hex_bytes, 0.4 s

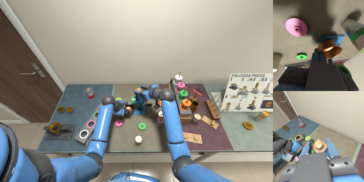R 18 606 504, -59 53 61, 71 -2 71, 51. L -65 781 439, 43 89 16, 11 -23 97, 6. Base. Camera 844, 0 77 63, 100 0 0

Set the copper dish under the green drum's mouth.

84C7FC78080080080073A7F183C83C7D3814819FFF800800800
